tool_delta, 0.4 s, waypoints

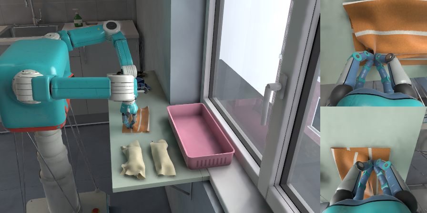R -153 745 1216, -1 100 -1, -75 0 66, 2, tips 0 -7 124, 6 0 123, 0 9 124, -9 0 123. L -166 748 1384, -2 100 0, 74 1 -67, 3, tips 0 8 123, 9 0 121, 0 -8 121, -7 0 122. Base. Camera 768, 0 47 88, 100 1 0

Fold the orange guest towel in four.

R502499500500500500498t500506492i490500490m500488490r512500489 L500497501500500500497t500495495i492500494m500508493r509500492 B500500500
